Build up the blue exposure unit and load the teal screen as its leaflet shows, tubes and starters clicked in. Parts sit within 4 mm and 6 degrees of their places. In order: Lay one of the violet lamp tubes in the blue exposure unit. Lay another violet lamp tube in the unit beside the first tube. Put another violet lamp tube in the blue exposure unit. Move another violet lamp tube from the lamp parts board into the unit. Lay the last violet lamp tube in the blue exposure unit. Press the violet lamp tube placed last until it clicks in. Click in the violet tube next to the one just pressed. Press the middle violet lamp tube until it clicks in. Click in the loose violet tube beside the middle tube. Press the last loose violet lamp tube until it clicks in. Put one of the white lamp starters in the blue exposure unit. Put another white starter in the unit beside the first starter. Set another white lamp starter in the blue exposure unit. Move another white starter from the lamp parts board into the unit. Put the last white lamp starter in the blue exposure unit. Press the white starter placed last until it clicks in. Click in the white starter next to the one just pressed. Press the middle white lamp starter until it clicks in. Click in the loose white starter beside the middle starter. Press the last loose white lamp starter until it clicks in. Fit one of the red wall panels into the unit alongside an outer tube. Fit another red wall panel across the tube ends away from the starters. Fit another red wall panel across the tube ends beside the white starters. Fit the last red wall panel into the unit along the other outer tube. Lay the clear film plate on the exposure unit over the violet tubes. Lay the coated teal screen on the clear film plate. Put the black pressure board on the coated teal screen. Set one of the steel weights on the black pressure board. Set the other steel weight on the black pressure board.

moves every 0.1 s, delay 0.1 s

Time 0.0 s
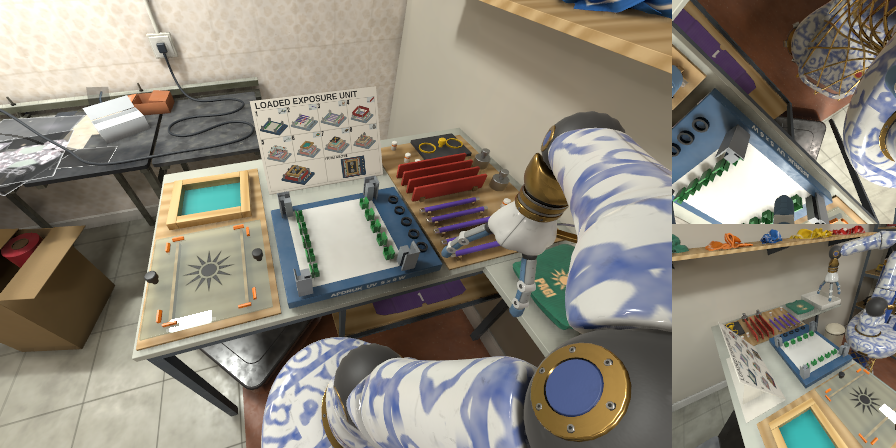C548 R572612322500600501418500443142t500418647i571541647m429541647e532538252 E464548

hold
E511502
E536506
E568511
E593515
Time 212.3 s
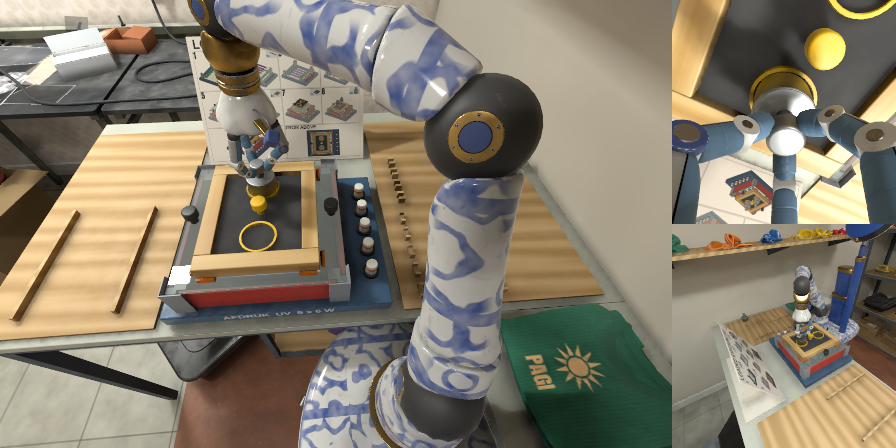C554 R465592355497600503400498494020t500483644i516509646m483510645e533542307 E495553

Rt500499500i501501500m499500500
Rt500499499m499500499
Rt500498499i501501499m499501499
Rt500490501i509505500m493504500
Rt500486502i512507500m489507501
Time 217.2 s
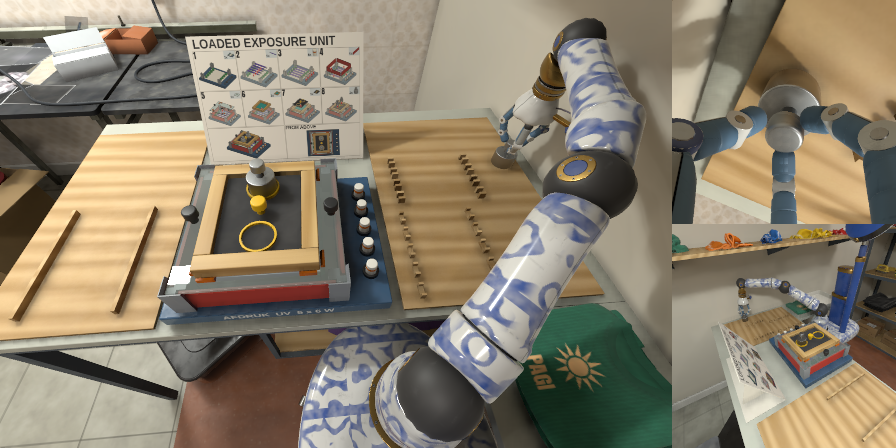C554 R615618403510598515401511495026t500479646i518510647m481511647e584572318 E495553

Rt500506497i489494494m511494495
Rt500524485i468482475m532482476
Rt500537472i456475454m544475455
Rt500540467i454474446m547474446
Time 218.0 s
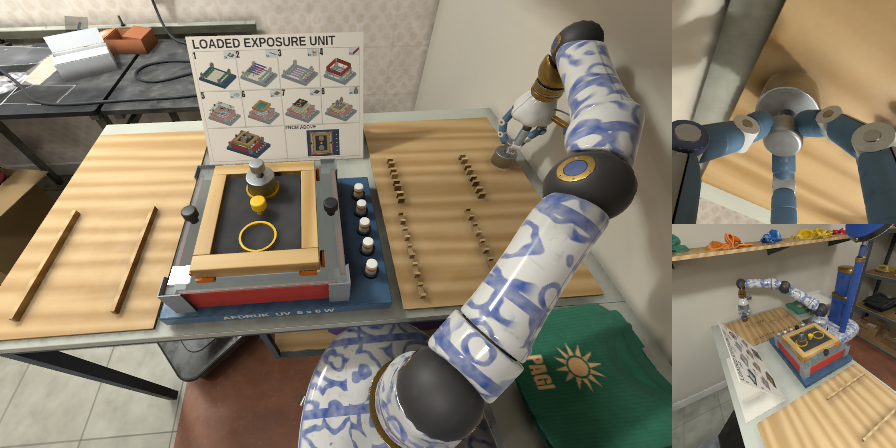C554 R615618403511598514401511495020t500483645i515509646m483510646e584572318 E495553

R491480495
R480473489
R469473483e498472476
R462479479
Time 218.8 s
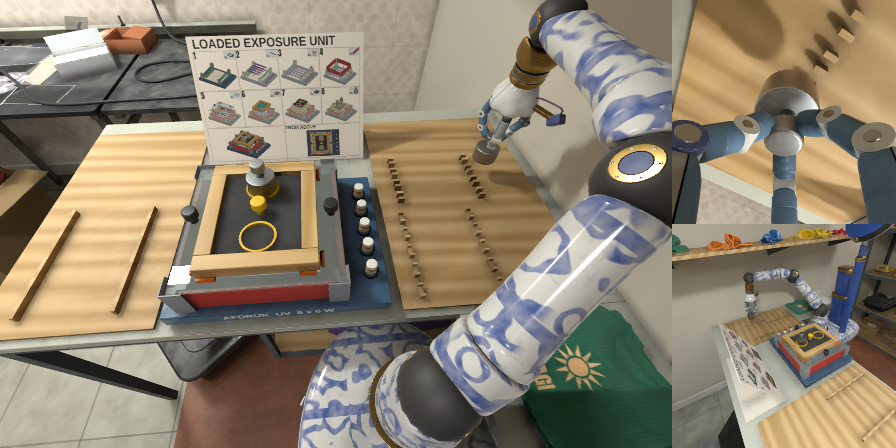C554 R592605391511598515401512495020t500484644i515509646m483510646e580554302 E495553

R458486477m546473446
R458486478
R459486477e482483480
R459485477e480484480
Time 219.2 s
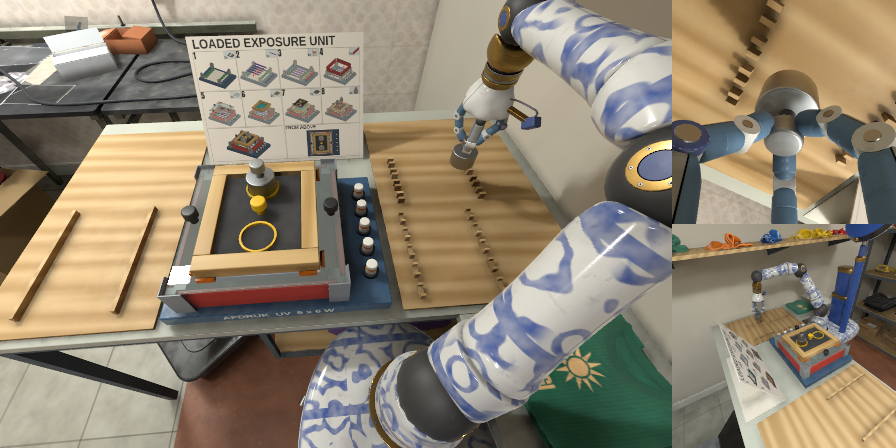C554 R574601381511598515401512495020t500484644i515509646m483510646e571543292 E495553

R459485477
R458486477
R459486477
R459485478
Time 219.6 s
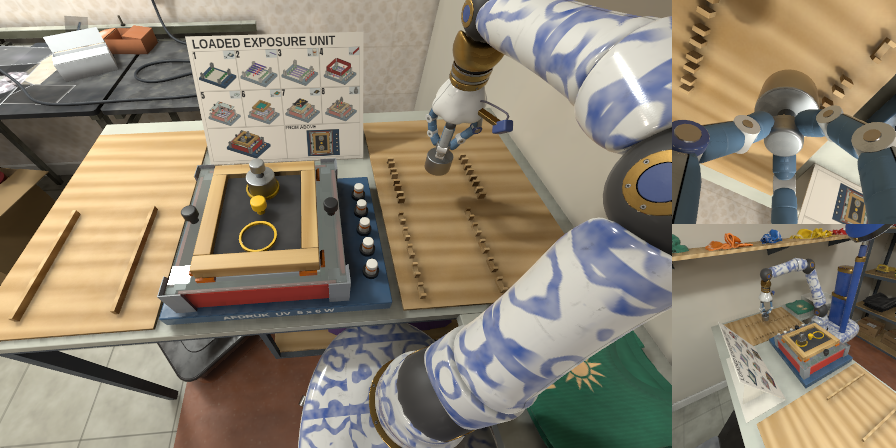C554 R556596372511598515401512495020t500484644i515509646m483510646e560536282 E495553

R458484478500499501500
R458485477e480494482
R460486476499500501500e506499487
R462484476t500537470i454475447m546473445e514501491
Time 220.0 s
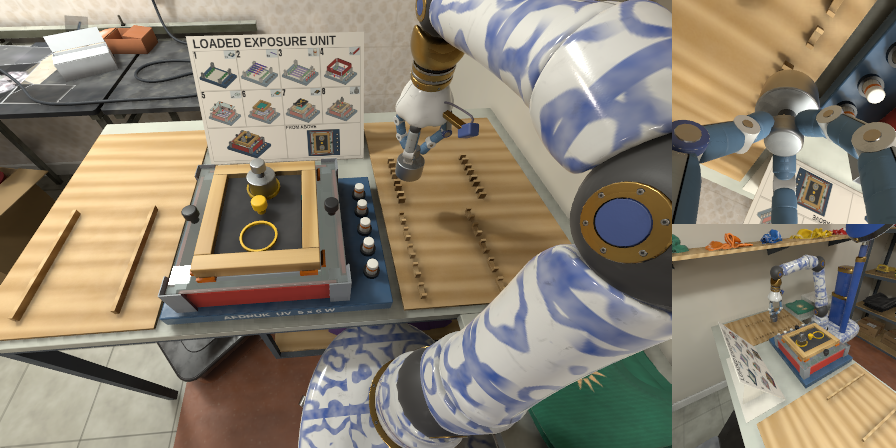C554 R537592362511598514401511495020t500484644i515509646m483510646e546531274 E495553

R459484476e511501494
R459485477e506501496
R460486477e501500497
R460486477e497499498
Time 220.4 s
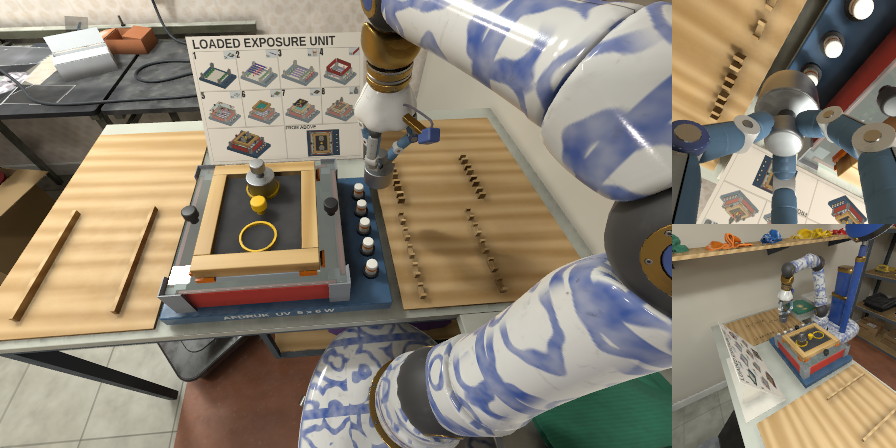C554 R519587353510598514401511495020t500484644i514509646m483510646e550532271 E495553

R460485477e497500502
R460486477499499502500e497500506
R459486477e494500508
R459487477499500501500e490499508
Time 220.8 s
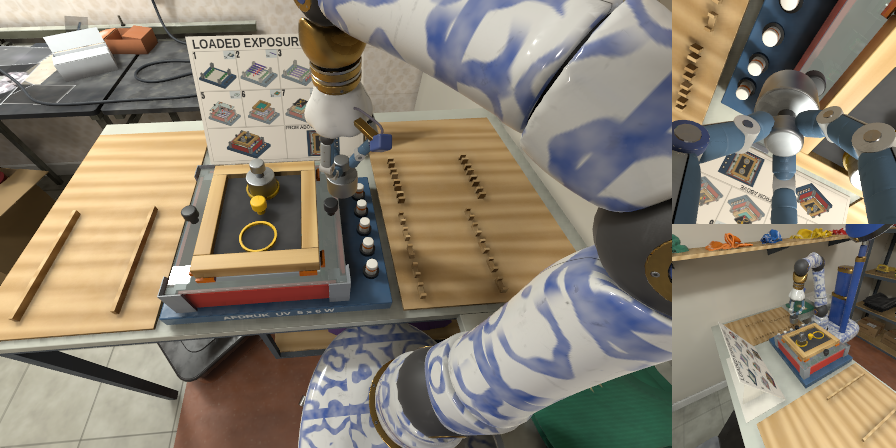C554 R501582343509599514401510495020t500484644i514509646m483510646e549532271 E495553

R460487478e484498506
R460487478e479498503
R459487478e475498499
R460489478499500501500e471498494
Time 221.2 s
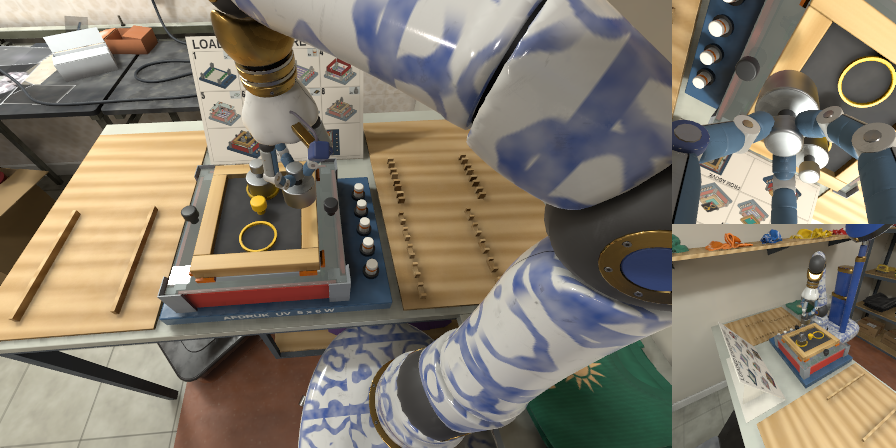C554 R483578334509599514401510495020t500484644i514509646m483510646e542531274 E495553

R463499479
R468511482
R481522489
R493526496t500537471m547473444
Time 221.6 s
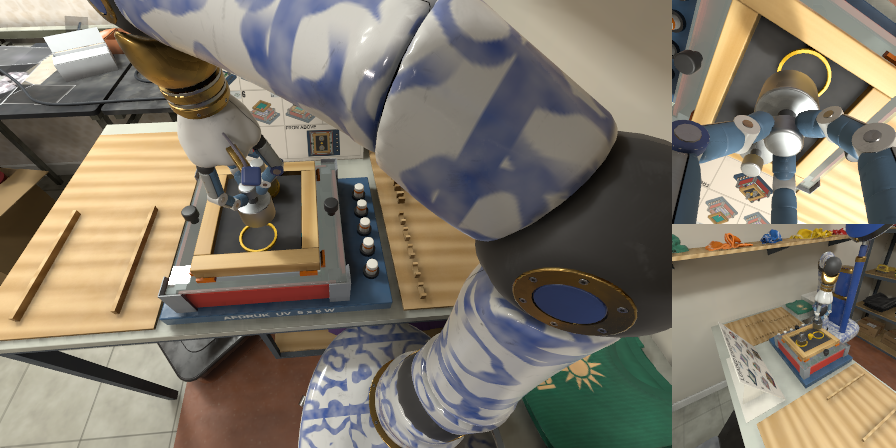C554 R468580325509599514401509495020t500484644i514509646m483510646e530530271 E495553

R500517500
R501504500
hold
hold
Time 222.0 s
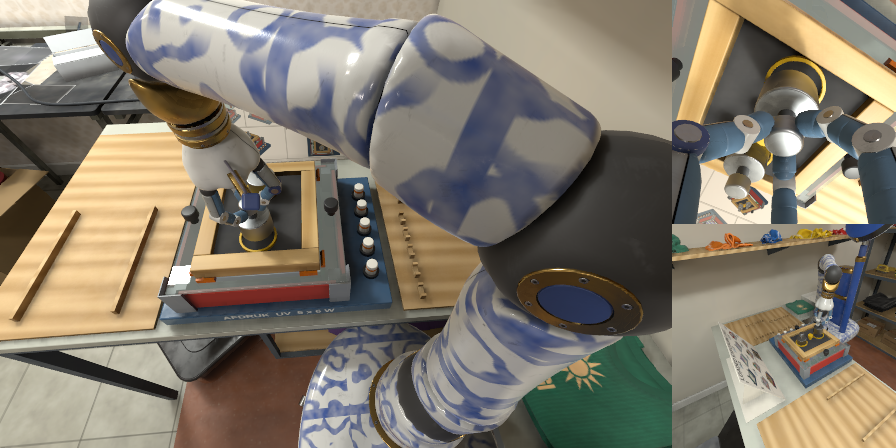C554 R467587325508599514401509495020t500484644i514509646m483510646e530530271 E495553

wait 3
R501497500
hold
R500497500
hold
hold
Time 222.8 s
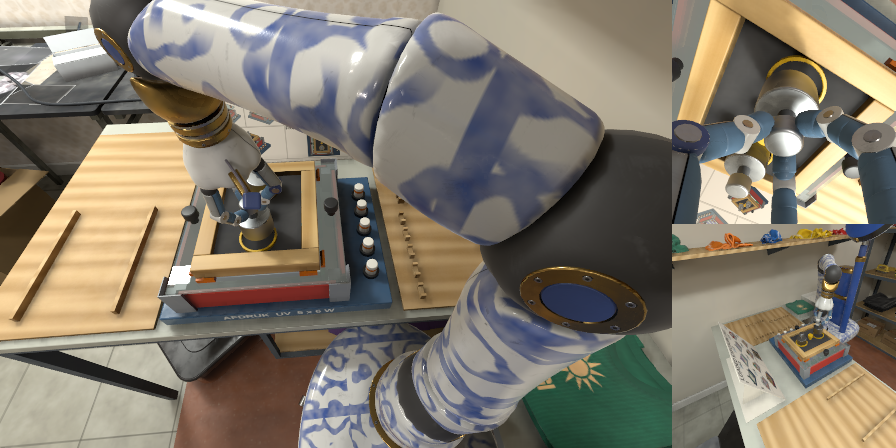C554 R467587325508599514401509495020t500484644i514509646m483510646e531530271 E495553

R500504499499500502500
R500510499499500504500
R501511499500500504500
R501507499
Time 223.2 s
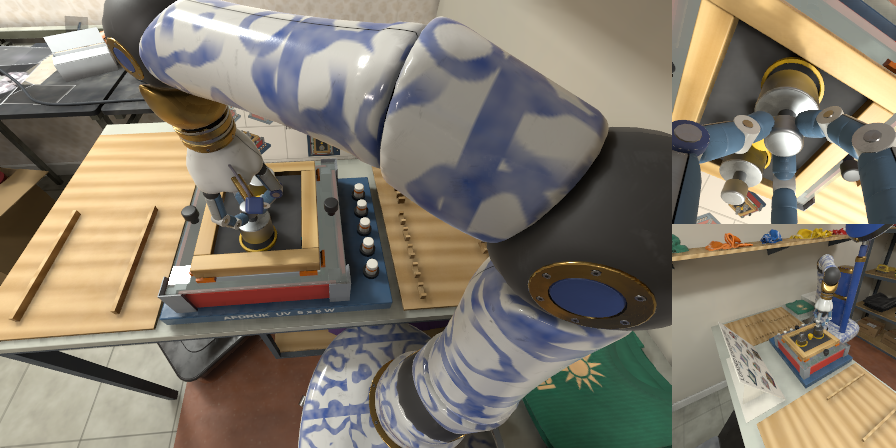C554 R467590325505599513400506495020t500484644i514509646m483510646e533530272 E495553

R500505499500500500500
R500503500t499537472m547473443
R500500500
hold
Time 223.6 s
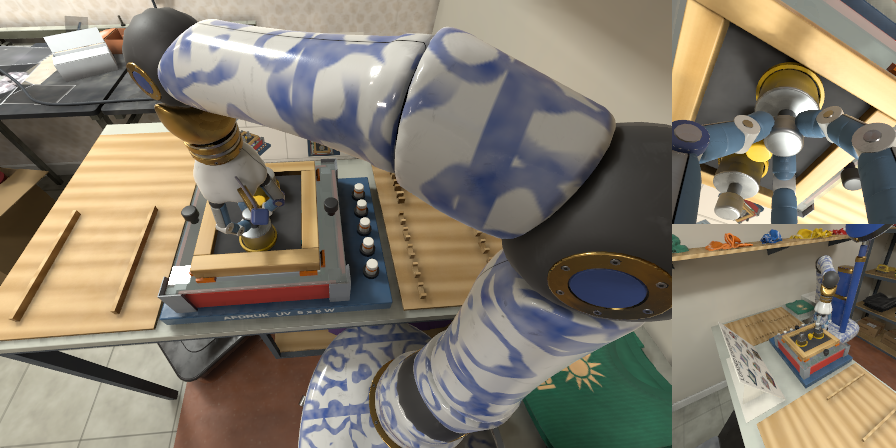C554 R467593325504599513400505495020t500484644i514509646m483510646e534530273 E495553

R500498499
hold
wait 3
R500499500
hold
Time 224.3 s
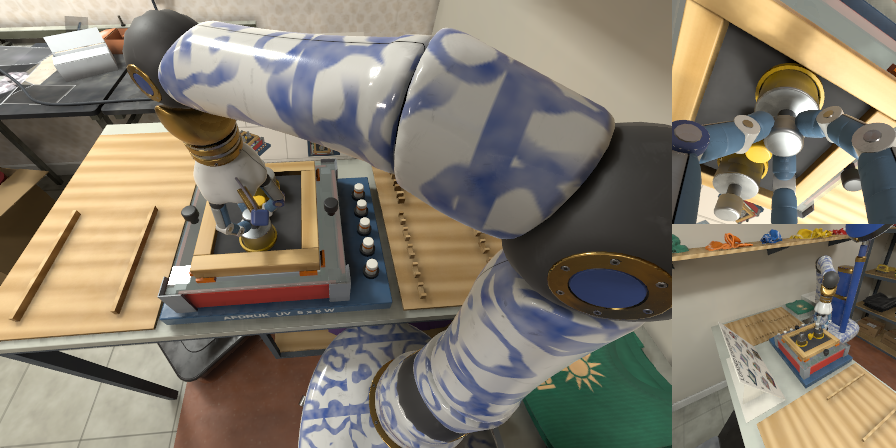C554 R467593325504599513400505495020t500484644i514509646m483510646e534530273 E495553

hold
R501500500t500529481i460479464m541476460
R501499500t500511495i483492492m517490491
R500499500t500499500i500500501m500500501
Rt500499500i501500500m499500500
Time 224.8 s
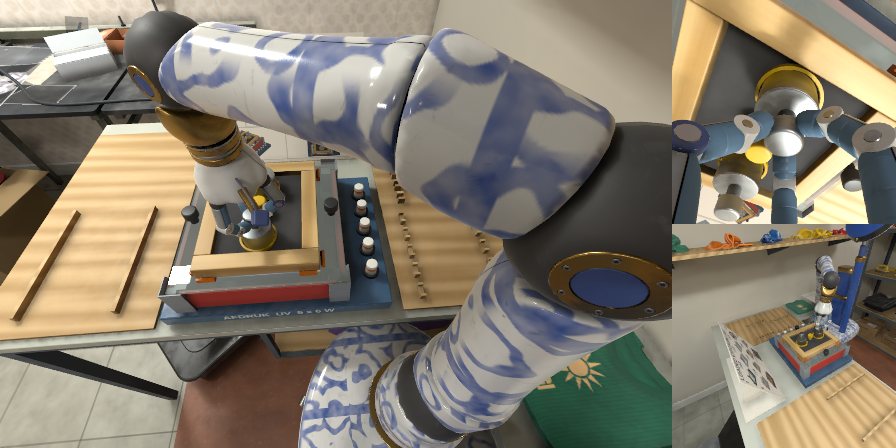C554 R467593325504599513400505495020t500483645i515509646m483510646e534530273 E495553

R500500500t500499499i501501499m499501499
Rt500499499i501501499m499501499
Rt500495500i505503499m496503499
Rt500486501i513507500m490506500
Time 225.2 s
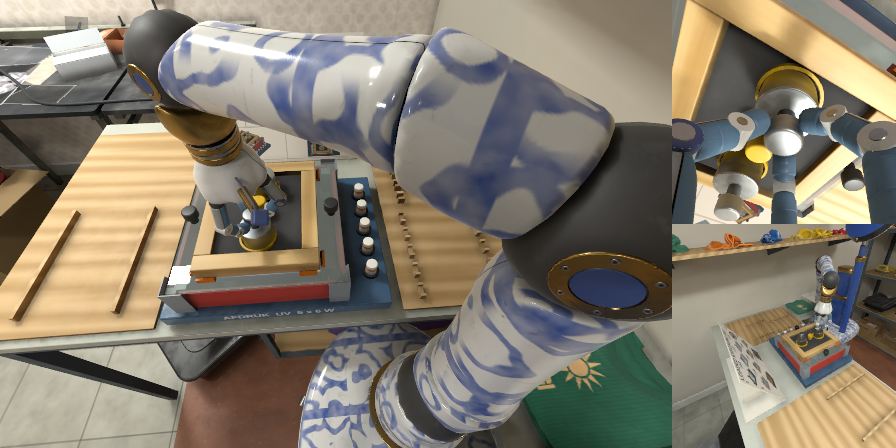C554 R467593325504599513400504495027t500480645i518511646m480512646e534530273 E495553

R500497500t500482501i516509500m487508500
R502493500t500482501i516509500m486508500
R509485499t500490501
R518478499499500501500i505503500
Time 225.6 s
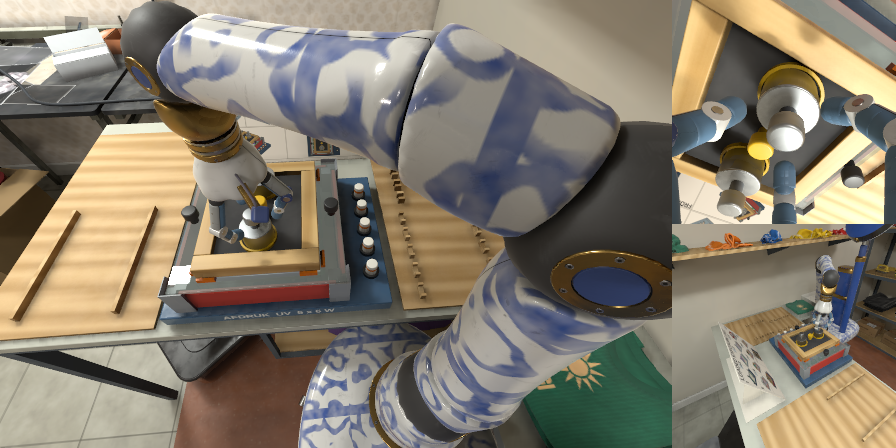C554 R468591325504599513400505495063t500460646i534520646m466520646e535530273 E495553

R532483499t500498500m498501500
R544492499498500500500t500499500
R550498498497500500500e552513513
R550500498e549515506
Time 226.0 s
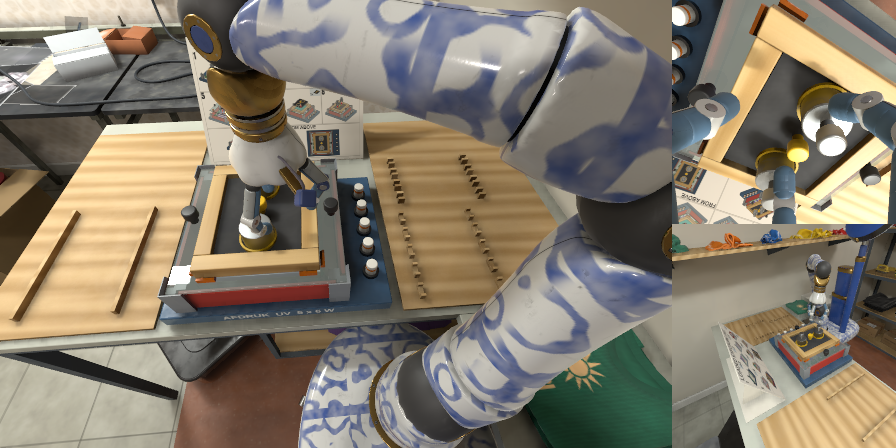C554 R482585324502599511400503494070t500457646i537522646m463522646e551533279 E495553

R550501498498500500500e546518502
R550501498497500500500e544520500
R550501497e540520497
R550501497498500499500e538521494
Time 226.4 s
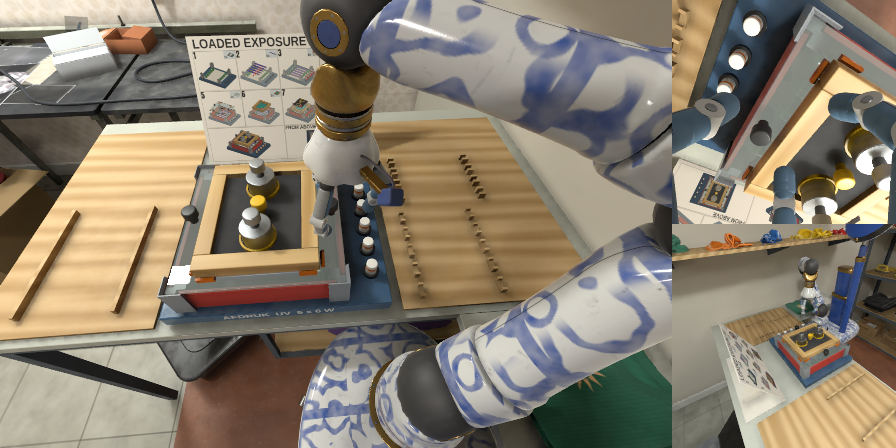C554 R504586323501600507400501494070t500457646i537522646m463522646e573541281 E495553

R549501498497500500500e535522492
R549501498497500500500e532523490
R550502498497500499500e528521486
R548502497e520514474
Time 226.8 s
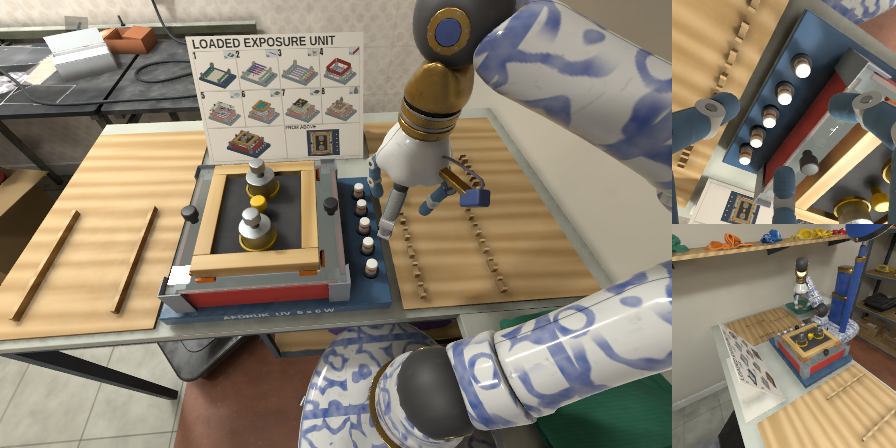C554 R526586321500600504400500494070t500457646i537522646m463522646e589551277 E495553

R541501498498500499500e509504466
R532500498e501499467
R518500499499500499500e498498480
Re498498493
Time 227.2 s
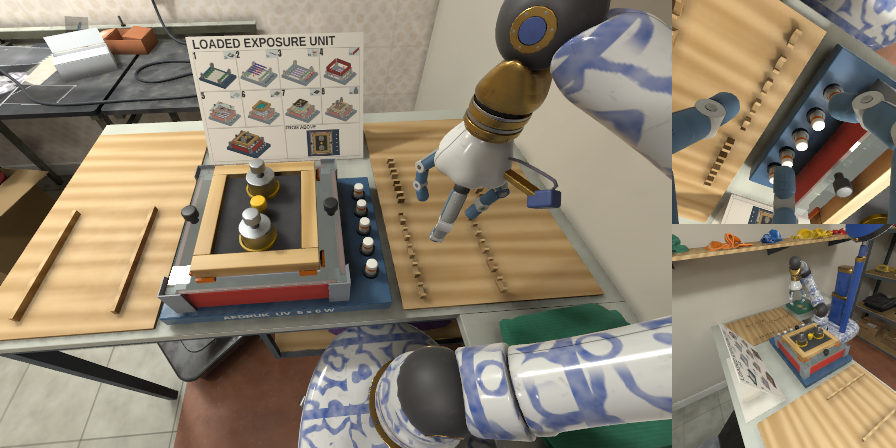C554 R542586320500600501400500494070t500457646i537522646m463522646e595555265 E495553

hold
hold
hold
hold
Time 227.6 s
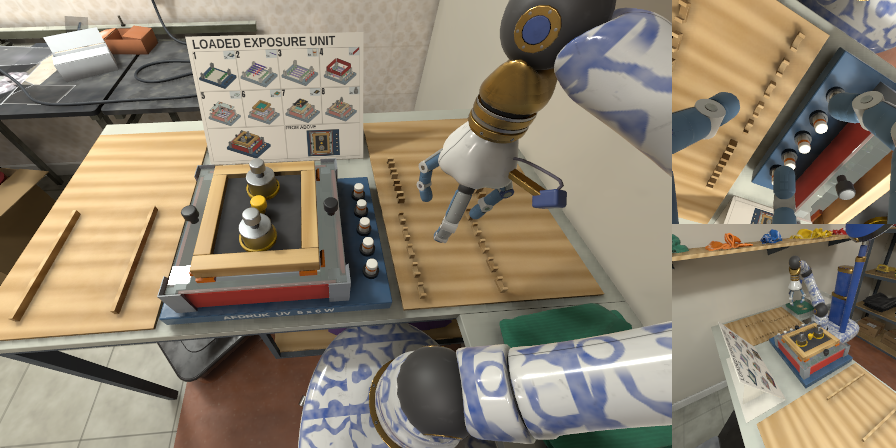C554 R542587320500600500400500494070t500457646i537522646m463522646e594555263 E495553

hold
hold
hold
hold
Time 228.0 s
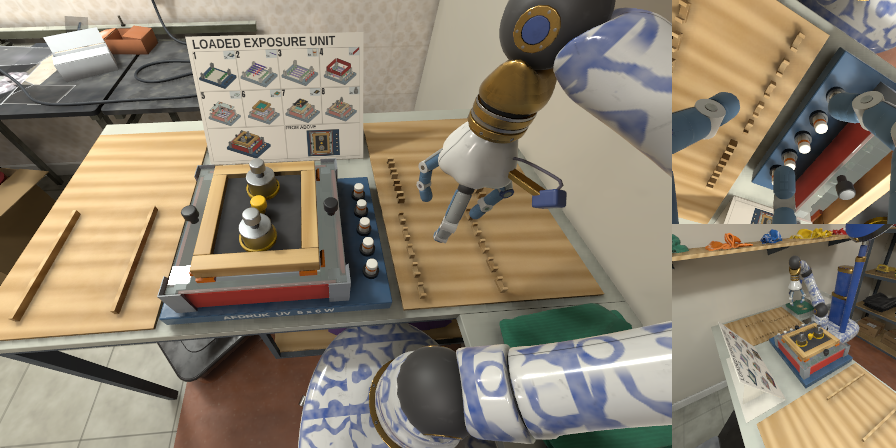C554 R542587320500600500400500494070t500457646i537522646m463522646e594555263 E495553

hold
hold
hold
hold
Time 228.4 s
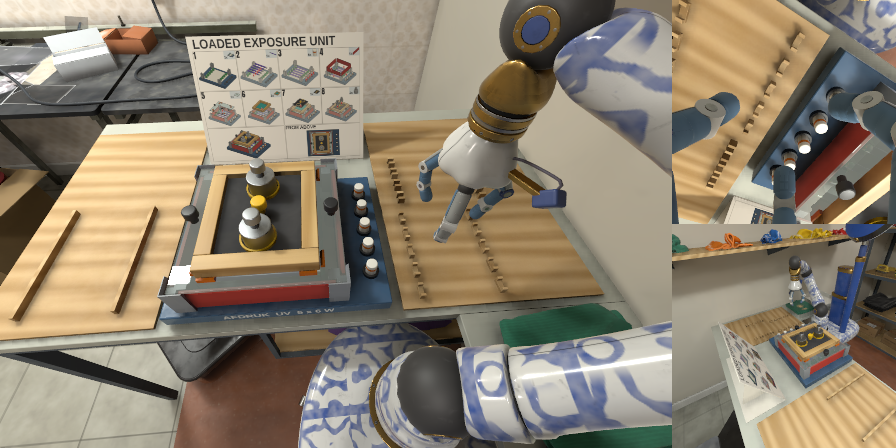C554 R542587320500600500400500494070t500457646i537522646m463522646e594555263 E495553

done
